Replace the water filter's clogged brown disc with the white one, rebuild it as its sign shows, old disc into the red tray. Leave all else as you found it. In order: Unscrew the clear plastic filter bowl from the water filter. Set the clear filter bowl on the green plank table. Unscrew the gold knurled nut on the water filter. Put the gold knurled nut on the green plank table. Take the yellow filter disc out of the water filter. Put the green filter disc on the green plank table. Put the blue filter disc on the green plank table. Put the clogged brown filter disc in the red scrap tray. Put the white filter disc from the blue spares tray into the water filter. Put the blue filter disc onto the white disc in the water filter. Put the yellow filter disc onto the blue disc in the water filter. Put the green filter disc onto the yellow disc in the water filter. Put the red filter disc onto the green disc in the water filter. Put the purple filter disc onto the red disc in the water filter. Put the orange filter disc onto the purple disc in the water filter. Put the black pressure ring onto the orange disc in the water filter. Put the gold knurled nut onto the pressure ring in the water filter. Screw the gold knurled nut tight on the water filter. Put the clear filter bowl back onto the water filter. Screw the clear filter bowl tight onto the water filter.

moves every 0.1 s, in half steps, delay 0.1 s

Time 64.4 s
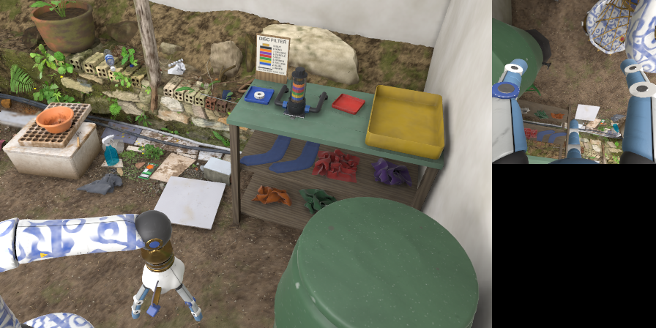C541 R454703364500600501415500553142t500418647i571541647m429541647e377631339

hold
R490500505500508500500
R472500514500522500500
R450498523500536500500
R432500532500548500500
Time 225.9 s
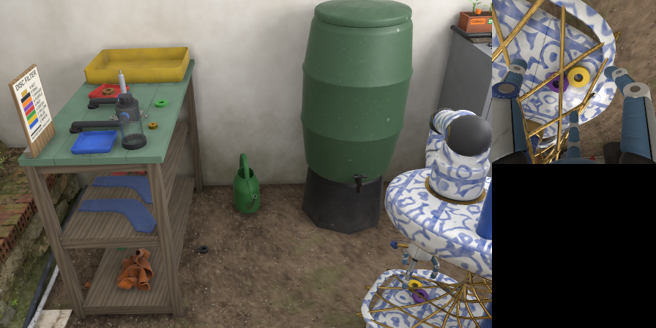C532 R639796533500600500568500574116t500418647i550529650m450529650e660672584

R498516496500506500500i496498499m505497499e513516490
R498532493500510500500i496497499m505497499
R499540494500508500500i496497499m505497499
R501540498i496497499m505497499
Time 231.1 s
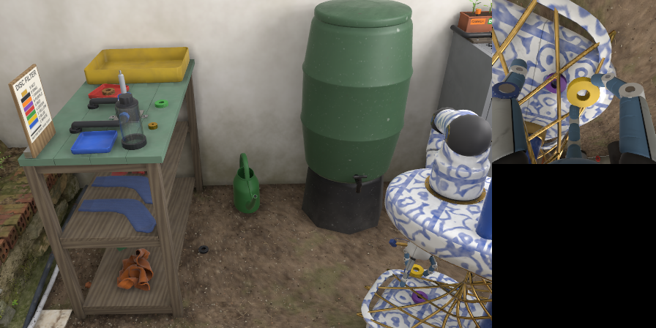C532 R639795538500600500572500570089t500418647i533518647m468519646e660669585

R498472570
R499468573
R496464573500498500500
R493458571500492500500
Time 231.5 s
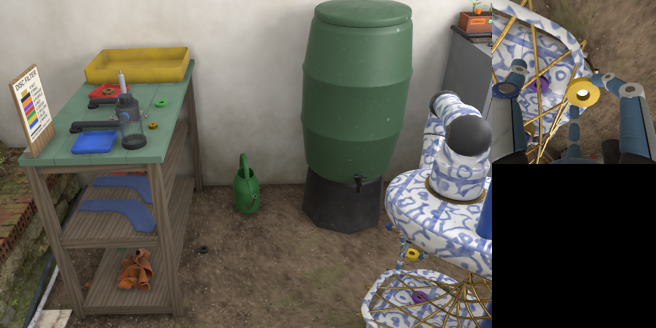C532 R638788554500600500571500570089t500418647i533518647m468519646e658654589

R488448570500484500500
R482436565501474498500
R476426560500466500500
R471418556500460500500
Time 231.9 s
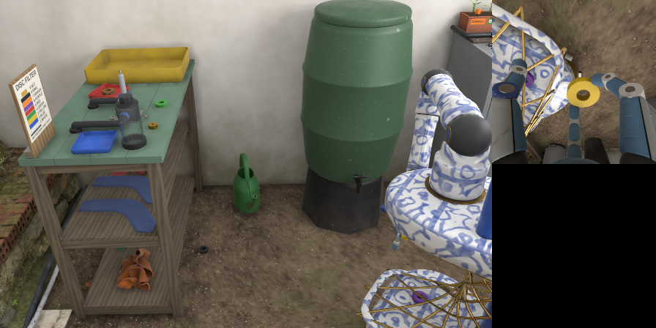C532 R635774568500600500557500582089t500418647i533518647m468519646e646634591

R469416552500458500500
R470414548498456499500
R469412549498454499500
R470412545500454500500
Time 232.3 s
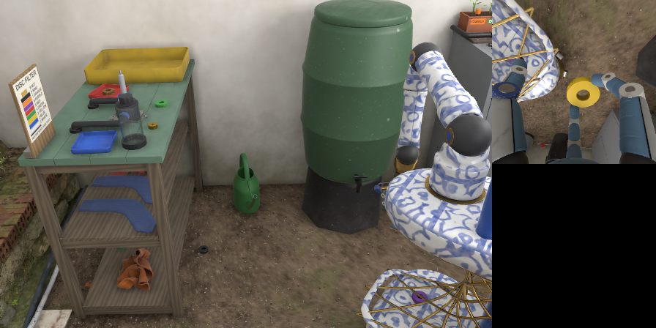C532 R628756579500600500527500596089t500418647i533518647m468519646e632611585

R469410539500454500500
R470406532500452500500
R471404528501452498500
R473402522501450498500
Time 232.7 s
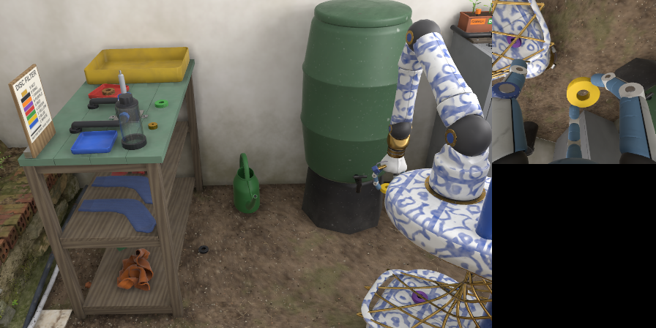C532 R621735586500600501491499600089t500418647i533518647m468519646e624592573

R472404516498450499500
R471402511498448499500
R471400508500448500500
R473400502500448500500
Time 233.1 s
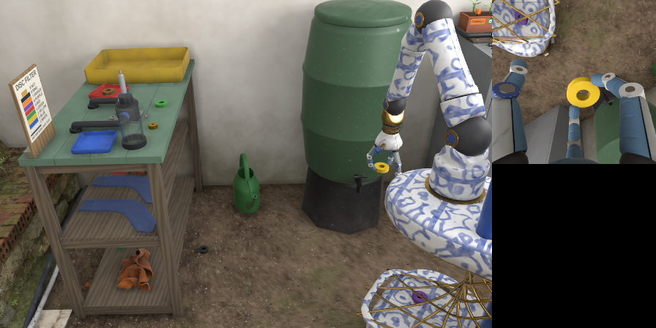C532 R615713589500600500454499589089t500418647i533518647m468519646e625576557

R476400499498448499500
R474400495498448499500
R472400493500450500500
R475400493500450500500
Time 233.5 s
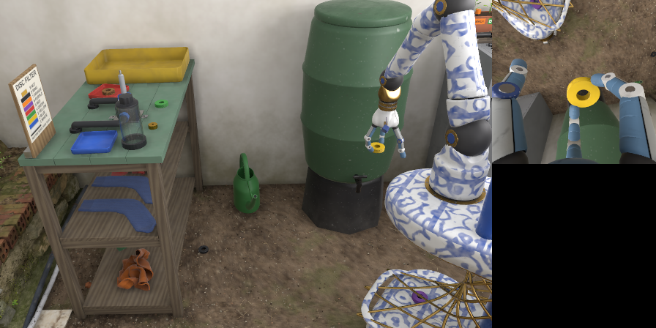C532 R609691587500600501424499565089t500418647i533518647m468519646e631566540

R475400493498448499500
R473400492498448499500
R473400492497448500500
R473400492497448500500
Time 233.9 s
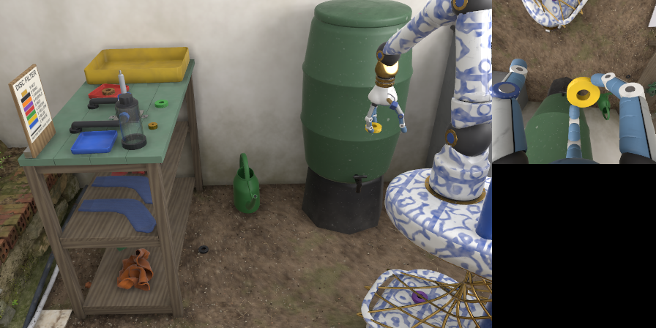C532 R603669585500600500405500530089t500418647i533518647m468519646e634561525

R472400493498448499500
R472400493500448500500
R473402492499450502500
R479418494497458500500
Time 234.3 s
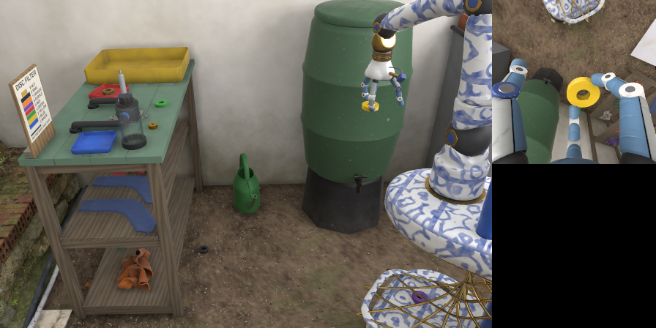C532 R597648583500600501400500492089t500418647i533518647m468519646e636559515

R482438496498468499500
R489468501500482500500
R496490502
hold
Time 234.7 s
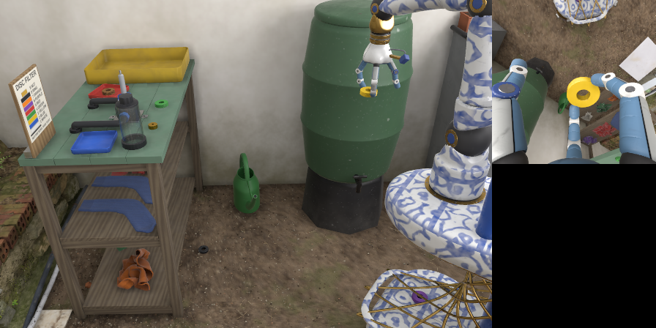C532 R595639583500600500403500476089t500418647i533518647m468519646e636559514

hold
hold
R500494500e499494502
R500482500e499482502
R500468500e499470502
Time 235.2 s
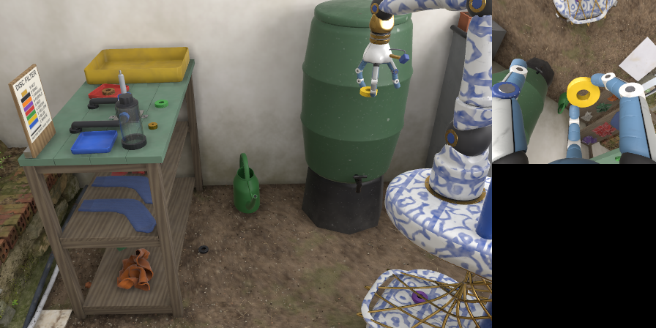C532 R595638583500600500403500477089t500418647i533518647m468519646e636557514

R500458500e500462500
R500450500e500460500
R500452500e500460500
R500458500e500460500
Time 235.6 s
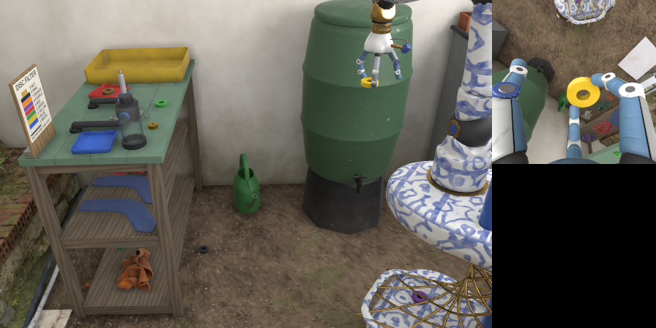C532 R595628583500600500403500477089t500418647i533518647m468519646e636549514

R500460500e499460502
R500460500e499460502
R500462500e499460502
R500462500e500460503
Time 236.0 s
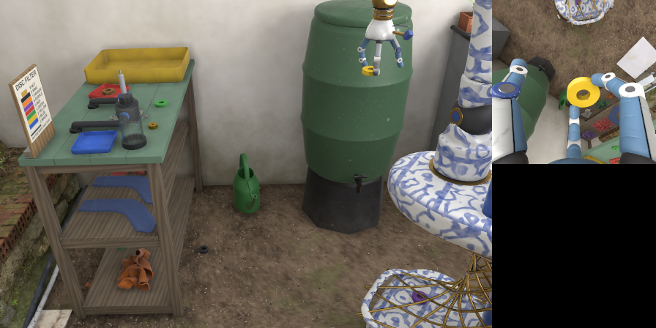C532 R595620583500600500403500477089t500418647i533518647m468519646e636540514

R500460500e502460501
R500460500e500460500
R500458500e500460500
R500458500e500458500
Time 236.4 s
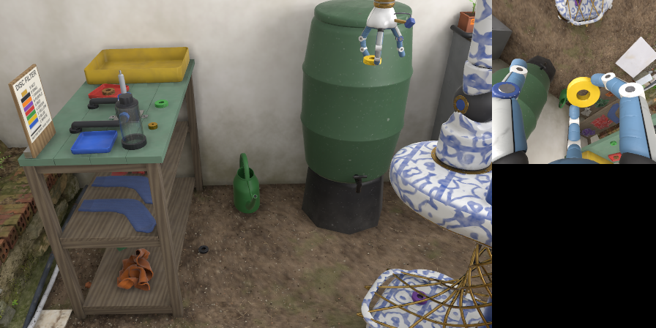C532 R595611583500600500403500477089t500418647i533518647m468519646e636531514

R500460500e499458502
R502458501e499458502
R500462500e499458502
R500474500e499460502
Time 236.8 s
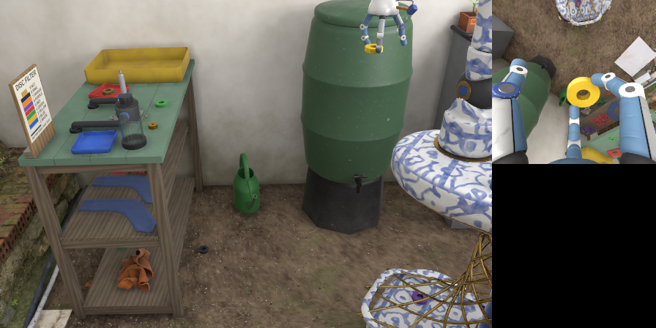C532 R595602583500600500403500477089t500418647i533518647m468519646e636522514

R500486500e500476503
hold
hold
hold
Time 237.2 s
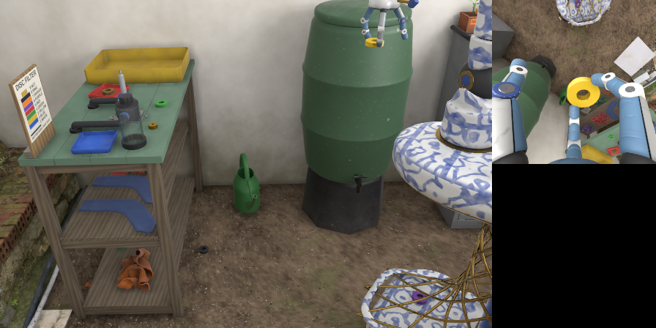C532 R595599583500600500403500477089t500418647i533518647m468519646e636519514

hold
hold
B502500501
B505499502
B508498504
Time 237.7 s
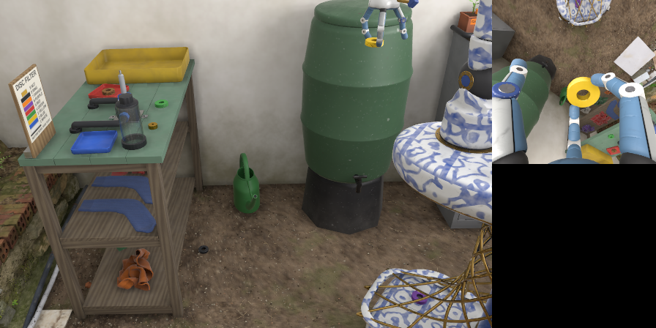C532 R594599583500600500403500477089t500418647i533518647m468519646e635519515

B511497506
B514496508
R500500500 B517496509
B520495510
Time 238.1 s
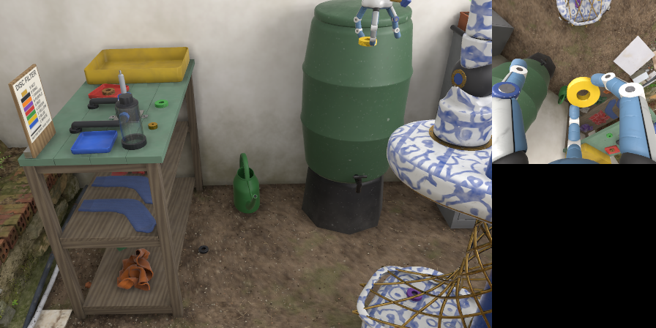C532 R589599587500600500403500474089t500418647i533518647m468519646e631519519

B523495512
B526494514
B528493515
B530492516
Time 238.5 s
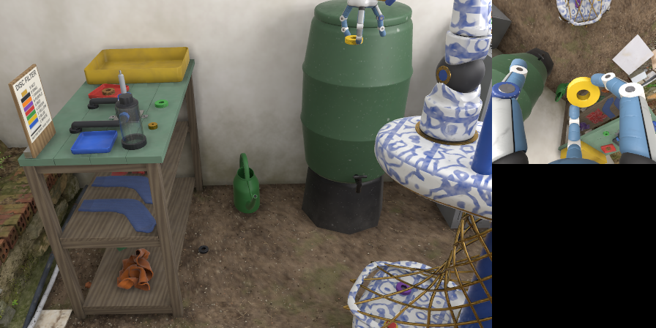C532 R576599594500600500405500470089t500418647i533518647m468519646e623519527

B533492518
B536492519
B538492520
B540491521
